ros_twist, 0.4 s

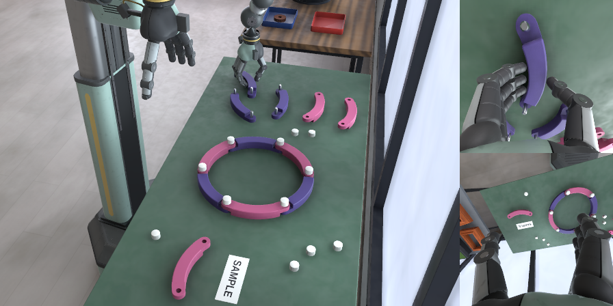R 399 -468 439, 0 0 -100, 0 100 0, 126, tips 0 -75 145, 23 74 147, 0 74 147, -23 74 147. L 325 248 29, 0 0 -100, 76 65 0, 34, tips 0 27 145, 23 -25 147, 0 -25 147, -23 -25 147. Base. Camera 853 -1231 934, -30 72 -62, 92 38 1

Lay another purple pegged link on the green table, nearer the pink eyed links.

right_twist: {linear: {x: 0.000, y: 0.000, z: 0.000}, angular: {x: 0.00, y: 0.00, z: 0.00}}
right_gripper: {position: 0.126}
right_thumb: {thumb_x: 0.000, thumb_y: 0.000, thumb_z: 0.000}
right_index: {index_x: 0.000, index_y: 0.000, index_z: 0.000}
right_middle: {middle_x: 0.000, middle_y: 0.000, middle_z: 0.000}
right_ring: {ring_x: 0.000, ring_y: 0.000, ring_z: 0.000}
left_twist: {linear: {x: 0.000, y: 0.000, z: -0.009}, angular: {x: 0.00, y: 0.00, z: 0.00}}
left_gripper: {position: 0.026}
left_thumb: {thumb_x: 0.000, thumb_y: -0.001, thumb_z: -0.001}
left_index: {index_x: 0.000, index_y: 0.004, index_z: -0.001}
left_middle: {middle_x: 0.000, middle_y: 0.006, middle_z: -0.002}
left_ring: {ring_x: 0.000, ring_y: 0.000, ring_z: -0.001}
cmd_vel: {linear: {x: 0.000, y: 0.000}, angular: {z: 0.000}}
